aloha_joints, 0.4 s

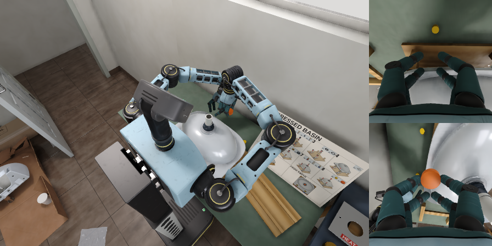R joints 101 9 -86 83 -81 97 63, 453 30 275, 1 0 -100, -98 -20 -1, 32, tips 18 -24 131, 19 24 131, -19 8 127, -19 -9 127. L joints 92 23 -106 68 -70 91 -48, 501 135 127, -32 1 -95, -1 -100 -1, 26, tips 19 21 131, 19 -21 131, -19 -21 131, -19 21 131. Torso joints 671. Base. Camera -82 -301 1013, 36 46 -81, 73 -68 -7
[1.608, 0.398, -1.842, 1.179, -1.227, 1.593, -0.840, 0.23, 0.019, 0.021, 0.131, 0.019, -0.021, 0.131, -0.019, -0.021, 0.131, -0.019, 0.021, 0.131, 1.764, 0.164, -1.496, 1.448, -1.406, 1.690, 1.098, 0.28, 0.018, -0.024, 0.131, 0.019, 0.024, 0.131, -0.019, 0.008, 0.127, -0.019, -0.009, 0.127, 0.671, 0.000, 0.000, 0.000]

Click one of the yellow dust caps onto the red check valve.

[1.481, 0.301, -1.866, 1.026, -1.266, 1.505, -0.899, 0.24, 0.019, 0.022, 0.131, 0.019, -0.021, 0.131, -0.019, -0.021, 0.131, -0.019, 0.022, 0.131, 1.948, 0.106, -1.401, 1.572, -1.189, 1.766, 1.331, 0.15, 0.018, -0.014, 0.129, 0.019, 0.009, 0.127, -0.019, 0.010, 0.128, -0.019, -0.011, 0.128, 0.670, 0.000, 0.000, 0.000]
